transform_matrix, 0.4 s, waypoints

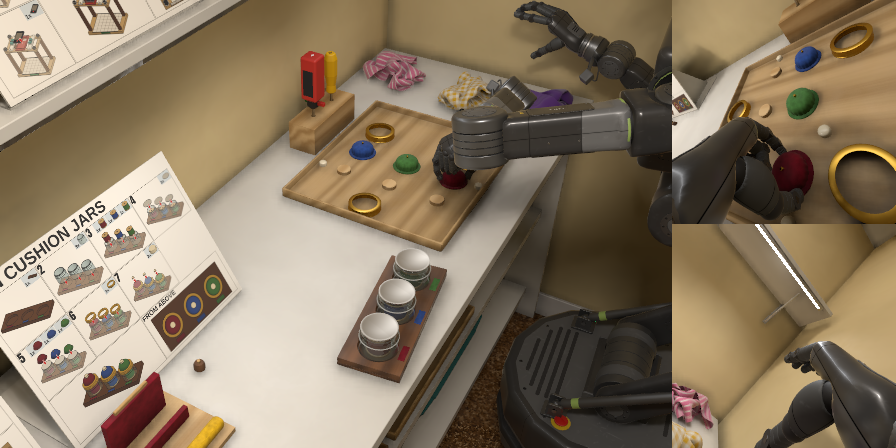R 411 -322 182, 89 -22 -41, 44 9 90, 96, tips 15 -12 123, 21 106 124, 4 106 125, -13 107 122, -28 104 102. L 436 103 24, -1 0 -100, -87 -49 1, 30, tips 16 -16 124, 15 -78 125, 6 -44 66, -10 -41 59, -22 -41 54. Base. Camera 43 1491 1025, 34 -70 -63, -90 -44 0
right matrix: 0.162 0.436 0.886 0.411 0.971 0.090 -0.222 -0.322 -0.177 0.896 -0.408 0.182; gripper: 0.096; thumb: 0.015 -0.012 0.123; index: 0.021 0.106 0.124; middle: 0.004 0.106 0.125; ring: -0.013 0.107 0.122; little: -0.028 0.104 0.102
left matrix: 0.486 -0.874 -0.007 0.436 -0.874 -0.486 0.003 0.103 -0.006 0.005 -1.000 0.024; gripper: 0.030; thumb: 0.016 -0.016 0.124; index: 0.015 -0.078 0.125; middle: 0.006 -0.044 0.066; ring: -0.010 -0.041 0.059; little: -0.022 -0.041 0.054
base: 0.000 0.000 0.000

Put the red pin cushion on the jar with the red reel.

right matrix: 0.162 0.436 0.885 0.411 0.971 0.090 -0.222 -0.322 -0.176 0.896 -0.409 0.182
left matrix: 0.501 -0.866 -0.006 0.436 -0.866 -0.501 0.001 0.109 -0.004 0.004 -1.000 0.078; gripper: 0.015; thumb: 0.015 -0.022 0.123; index: 0.016 -0.072 0.125; middle: 0.006 -0.045 0.066; ring: -0.010 -0.041 0.060
